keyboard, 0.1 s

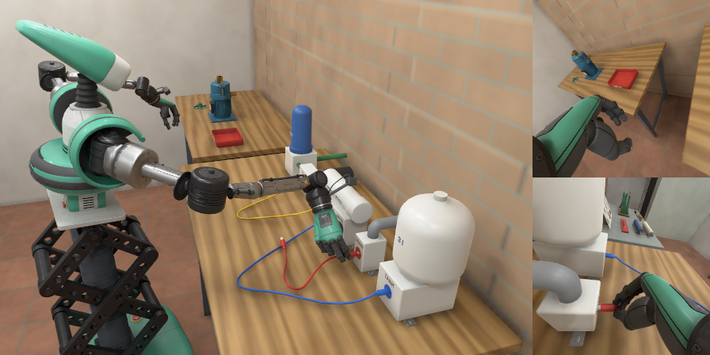R 212 741 981, 39 92 -4, -8 -1 -100, 0, tips 14 37 124, 24 52 126, 7 52 126, -10 40 59, -21 40 53. L -419 641 1789, 13 99 -6, -42 0 -91, 30, tips 15 -24 124, 24 -69 125, 6 -69 125, -10 -40 66, -21 -39 60. Base. Camera 793, 0 45 89, 100 1 0

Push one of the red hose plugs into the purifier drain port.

R> d2 w1 x1
